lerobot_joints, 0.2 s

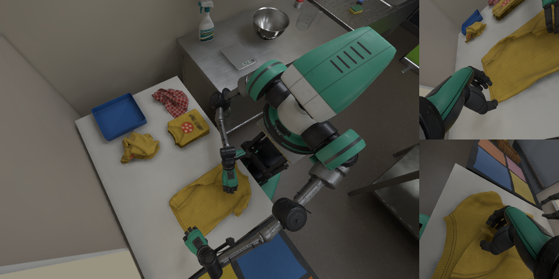R joints 32 31 -57 117 44 -66 -4, 346 38 842, -1 0 -100, 37 93 0, 43, tips 15 18 124, 21 76 125, 4 75 125, -13 76 122, -27 77 109. L joints 74 16 -52 28 90 -81 -82, 628 163 899, -1 1 -100, -9 100 1, 37, tips 15 -21 124, 21 -73 125, 4 -73 126, -13 -74 122, -28 -76 109. Torso joints 291. Base. Camera 629 162 1916, -28 -34 -90, -83 55 5
{"right_j1.pos": 31.5, "right_j2.pos": 30.9, "right_j3.pos": -57.4, "right_j4.pos": 117.3, "right_j5.pos": 43.6, "right_j6.pos": -66.4, "right_j7.pos": -4.3, "right_grip.pos": 44, "right_thumb_x.pos": 15.2, "right_thumb_y.pos": 17.8, "right_thumb_z.pos": 124.1, "right_index_x.pos": 20.7, "right_index_y.pos": 75.5, "right_index_z.pos": 125.2, "right_middle_x.pos": 4.2, "right_middle_y.pos": 75.2, "right_middle_z.pos": 125.2, "right_ring_x.pos": -12.6, "right_ring_y.pos": 75.6, "right_ring_z.pos": 121.6, "right_little_x.pos": -27.2, "right_little_y.pos": 76.9, "right_little_z.pos": 109.0, "left_j1.pos": 74.4, "left_j2.pos": 16.2, "left_j3.pos": -52.5, "left_j4.pos": 28.2, "left_j5.pos": 89.9, "left_j6.pos": -80.9, "left_j7.pos": -82.2, "left_grip.pos": 39, "left_thumb_x.pos": 15.0, "left_thumb_y.pos": -20.5, "left_thumb_z.pos": 124.5, "left_index_x.pos": 20.8, "left_index_y.pos": -72.9, "left_index_z.pos": 125.3, "left_middle_x.pos": 4.2, "left_middle_y.pos": -72.7, "left_middle_z.pos": 125.6, "left_ring_x.pos": -12.7, "left_ring_y.pos": -73.5, "left_ring_z.pos": 121.7, "left_little_x.pos": -27.9, "left_little_y.pos": -75.9, "left_little_z.pos": 108.9, "t1.pos": 291.4, "forward.pos": 0.0, "left.pos": 0.0, "turn_left.pos": 0.0}

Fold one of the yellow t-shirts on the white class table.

{"right_j1.pos": 31.8, "right_j2.pos": 30.3, "right_j3.pos": -57.5, "right_j4.pos": 116.9, "right_j5.pos": 43.4, "right_j6.pos": -66.6, "right_j7.pos": -4.2, "right_grip.pos": 44, "right_thumb_x.pos": 15.3, "right_thumb_y.pos": 17.7, "right_thumb_z.pos": 124.2, "right_index_x.pos": 21.1, "right_index_y.pos": 74.7, "right_index_z.pos": 125.3, "right_middle_x.pos": 4.3, "right_middle_y.pos": 74.7, "right_middle_z.pos": 125.1, "right_ring_x.pos": -12.6, "right_ring_y.pos": 75.8, "right_ring_z.pos": 121.6, "right_little_x.pos": -27.0, "right_little_y.pos": 77.3, "right_little_z.pos": 108.9, "left_j1.pos": 74.4, "left_j2.pos": 16.2, "left_j3.pos": -52.5, "left_j4.pos": 28.2, "left_j5.pos": 89.9, "left_j6.pos": -80.9, "left_j7.pos": -82.2, "left_grip.pos": 39, "left_thumb_x.pos": 15.2, "left_thumb_y.pos": -20.1, "left_thumb_z.pos": 124.4, "left_index_x.pos": 20.8, "left_index_y.pos": -73.0, "left_index_z.pos": 125.3, "left_middle_x.pos": 4.2, "left_middle_y.pos": -72.4, "left_middle_z.pos": 125.4, "left_ring_x.pos": -12.6, "left_ring_y.pos": -73.6, "left_ring_z.pos": 121.7, "left_little_x.pos": -27.8, "left_little_y.pos": -75.9, "left_little_z.pos": 108.9, "t1.pos": 291.4, "forward.pos": 0.0, "left.pos": 0.0, "turn_left.pos": 0.0}
